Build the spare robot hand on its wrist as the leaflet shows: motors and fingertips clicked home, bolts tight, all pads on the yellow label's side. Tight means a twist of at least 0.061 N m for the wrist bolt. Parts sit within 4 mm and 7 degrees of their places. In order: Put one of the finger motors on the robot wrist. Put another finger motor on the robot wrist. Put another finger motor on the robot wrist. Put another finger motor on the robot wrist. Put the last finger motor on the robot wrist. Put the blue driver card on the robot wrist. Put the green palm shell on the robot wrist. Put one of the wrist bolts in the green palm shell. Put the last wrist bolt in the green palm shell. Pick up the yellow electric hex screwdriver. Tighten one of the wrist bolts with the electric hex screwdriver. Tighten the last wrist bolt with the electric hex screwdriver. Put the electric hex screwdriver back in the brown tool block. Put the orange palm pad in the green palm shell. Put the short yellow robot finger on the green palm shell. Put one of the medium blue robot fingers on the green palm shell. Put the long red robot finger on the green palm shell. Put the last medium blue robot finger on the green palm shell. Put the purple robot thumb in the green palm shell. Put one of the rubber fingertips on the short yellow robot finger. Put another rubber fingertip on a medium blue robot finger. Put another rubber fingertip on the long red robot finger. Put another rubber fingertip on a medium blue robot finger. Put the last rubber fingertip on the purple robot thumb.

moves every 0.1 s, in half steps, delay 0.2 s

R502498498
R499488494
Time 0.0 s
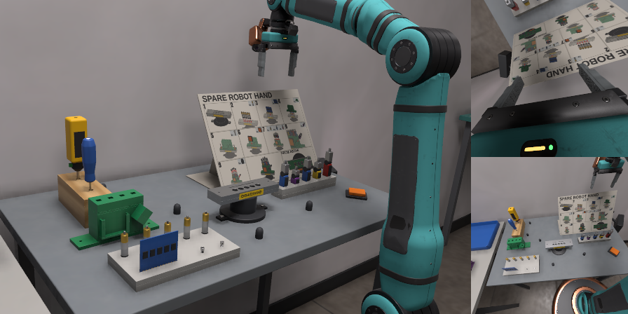C517 R535540612500600500417500445110

R496474486
R489470461500496500500
R479478428500492500500
R469496397500486500500
R463516380500480500500
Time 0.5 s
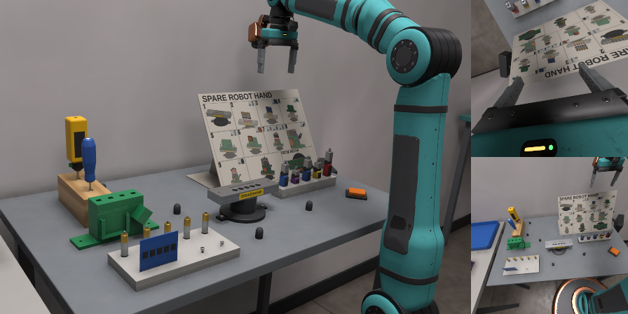C517 R533537607500600500418500443110

R458534374500476500500
R458546372500476500500
R460552372500476502500
R460554374500476502500
R462554374498474502500
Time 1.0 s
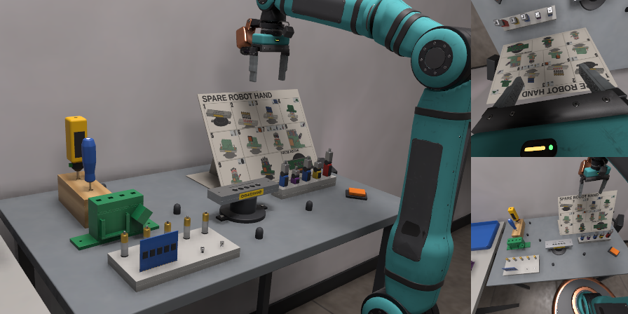C517 R525544581501600501427501431110

R460554374498474500460
R460554374498474500460
R460554374498476502460
R460554374498476502460
R462554374498474502464
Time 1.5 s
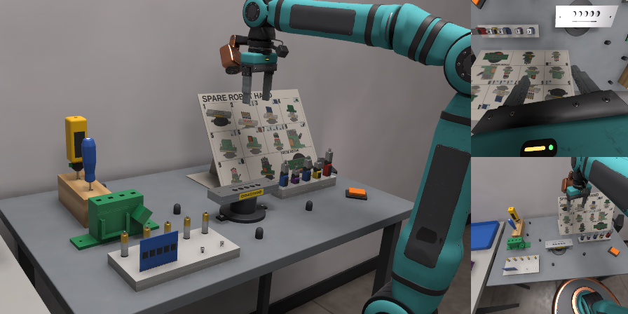C517 R516556555501600500441501419064

R460556374500474500500
R460554374500474500500
R460554374498476502500
R460554374498474502500
R460556374498474502500
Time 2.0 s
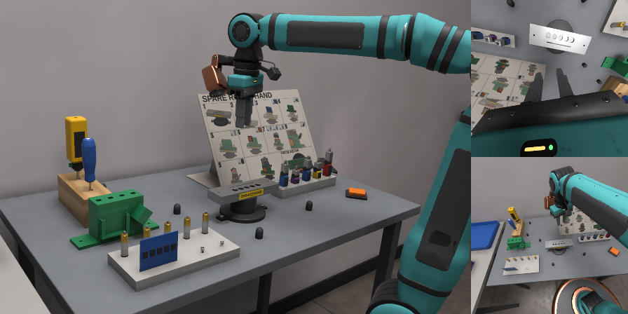C517 R508567529501600501457501410028

R460554374498474500500
R460554374498476500500
R460556374498476500500
R460560376498476502500
R462564378498476502500
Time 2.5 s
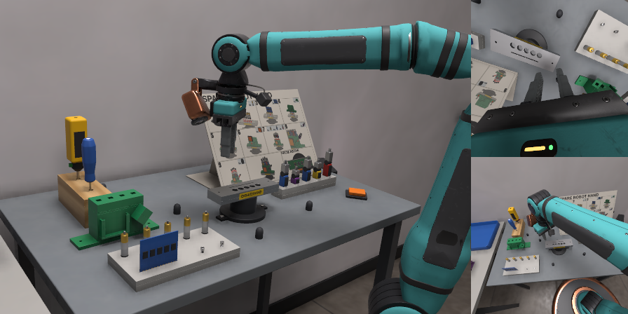C517 R499579502501600501475501403028

R466570389498478500500
R470574405498482500500
R477568432
R487554457
R496536480
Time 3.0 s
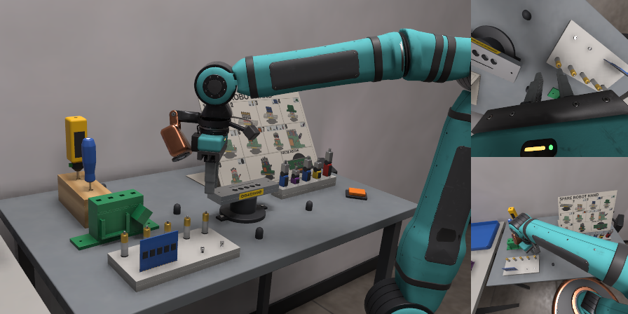C517 R492594481501600501489501401028

hold
hold
hold
hold
hold
hold
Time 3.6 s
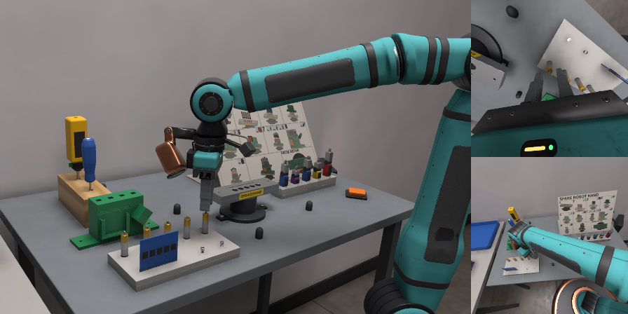C517 R491599478500600500489500401028

hold
hold
R502496498
R504496498
hold
R504496499
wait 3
R500508500500498500500
R500520500
R500534500
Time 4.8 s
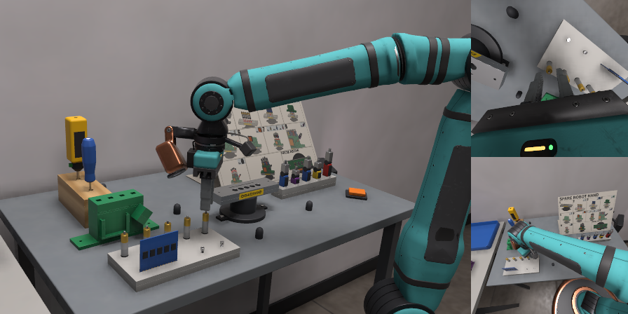C517 R491599478500600500490500401028

R500540500
R500536500
R502526500
R502514500
hold
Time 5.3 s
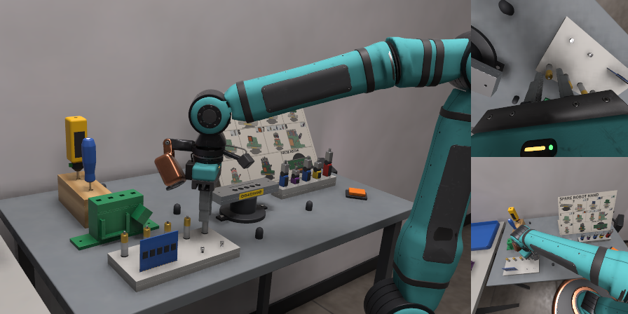C517 R491606478500600500490500400028

hold
hold
R502498500500500500472
hold
hold
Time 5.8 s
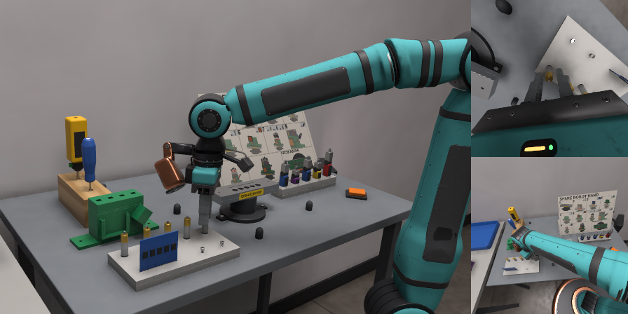C517 R491607478500600500490500400013

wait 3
R504478499
R504456501500498502500
R507432507500490502500
R510424519500478500500
R519428536500468500500
